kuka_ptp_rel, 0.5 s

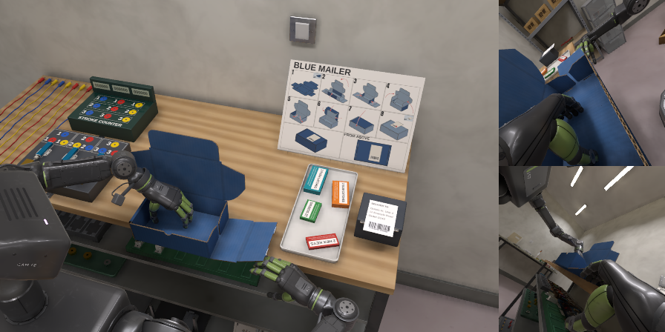R joints 14 27 14 62 118 -101 -94, 426 -276 813, 20 84 -51, 12 49 86, 79, tips 15 0 124, 21 94 125, 4 94 125, -12 94 121, -28 95 107. L joints 82 30 -91 83 105 -52 -37, 511 27 867, 1 -1 -100, -14 99 -1, 75, tips 15 -1 124, 21 -91 125, 4 -91 125, -12 -91 121, -28 -93 108. Torso joints 376. Base. Camera -247 -487 1868, 70 25 -67, 31 -95 -3

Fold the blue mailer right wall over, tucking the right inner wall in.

R: PTP_REL {A1 2.25, A2 1.24, A3 -0.58, A4 13.19, A5 -2.15, A6 7.13, A7 12.99}
R: GRIP(79.5)
R: SET_middle({middle_x 1.0, middle_y 0.8, middle_z 0.0})
L: GRIP(59.8)
L: SET_thumb({thumb_x -0.1, thumb_y -1.0, thumb_z 0.1})
L: SET_middle({middle_x -0.4, middle_y -0.4, middle_z 0.9})
